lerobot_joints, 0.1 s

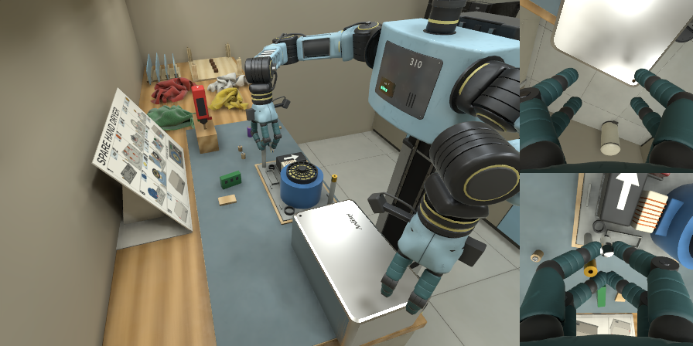R joints 77 45 -77 108 -93 88 137, 447 -121 975, -2 17 -99, -24 96 17, 7, tips 19 -11 130, 19 12 131, -19 5 128, -19 -5 128. L joints 125 91 -115 114 -86 99 -127, 383 416 1042, 0 0 -100, -87 -49 0, 58, tips 18 37 131, 19 -37 131, -19 -37 131, -19 37 131. Torso joints 722. Base. Camera 656 580 1440, -20 -76 -62, -96 28 -3
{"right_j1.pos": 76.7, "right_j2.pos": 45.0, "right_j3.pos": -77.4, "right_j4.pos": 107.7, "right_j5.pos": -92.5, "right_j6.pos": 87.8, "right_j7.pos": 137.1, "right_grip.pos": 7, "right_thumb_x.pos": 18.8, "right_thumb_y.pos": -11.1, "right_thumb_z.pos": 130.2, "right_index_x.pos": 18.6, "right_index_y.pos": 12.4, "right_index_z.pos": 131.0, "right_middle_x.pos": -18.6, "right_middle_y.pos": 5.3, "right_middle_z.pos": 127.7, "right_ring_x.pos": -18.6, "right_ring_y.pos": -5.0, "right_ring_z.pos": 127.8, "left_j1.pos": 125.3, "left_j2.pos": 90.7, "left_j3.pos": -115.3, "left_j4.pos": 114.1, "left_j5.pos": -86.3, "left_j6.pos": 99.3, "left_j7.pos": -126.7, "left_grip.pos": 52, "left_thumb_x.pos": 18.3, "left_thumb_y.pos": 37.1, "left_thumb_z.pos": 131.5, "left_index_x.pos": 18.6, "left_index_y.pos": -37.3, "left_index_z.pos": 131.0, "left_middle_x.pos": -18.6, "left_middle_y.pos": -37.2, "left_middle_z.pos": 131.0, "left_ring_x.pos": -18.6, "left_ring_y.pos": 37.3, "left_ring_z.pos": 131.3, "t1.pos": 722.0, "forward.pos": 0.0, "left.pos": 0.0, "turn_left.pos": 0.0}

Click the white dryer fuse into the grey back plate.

{"right_j1.pos": 73.7, "right_j2.pos": 45.0, "right_j3.pos": -79.3, "right_j4.pos": 107.1, "right_j5.pos": -95.6, "right_j6.pos": 84.6, "right_j7.pos": 136.3, "right_grip.pos": 0, "right_thumb_x.pos": 18.8, "right_thumb_y.pos": 5.9, "right_thumb_z.pos": 122.2, "right_index_x.pos": 18.6, "right_index_y.pos": -16.0, "right_index_z.pos": 114.1, "right_middle_x.pos": -18.6, "right_middle_y.pos": -13.7, "right_middle_z.pos": 116.7, "right_ring_x.pos": -18.6, "right_ring_y.pos": 15.2, "right_ring_z.pos": 115.0, "left_j1.pos": 125.3, "left_j2.pos": 90.7, "left_j3.pos": -115.3, "left_j4.pos": 114.1, "left_j5.pos": -86.3, "left_j6.pos": 99.3, "left_j7.pos": -126.7, "left_grip.pos": 52, "left_thumb_x.pos": 18.2, "left_thumb_y.pos": 37.1, "left_thumb_z.pos": 131.5, "left_index_x.pos": 18.6, "left_index_y.pos": -36.5, "left_index_z.pos": 130.9, "left_middle_x.pos": -18.6, "left_middle_y.pos": -37.5, "left_middle_z.pos": 131.1, "left_ring_x.pos": -18.6, "left_ring_y.pos": 37.8, "left_ring_z.pos": 131.6, "t1.pos": 722.0, "forward.pos": 0.0, "left.pos": 0.0, "turn_left.pos": 0.0}
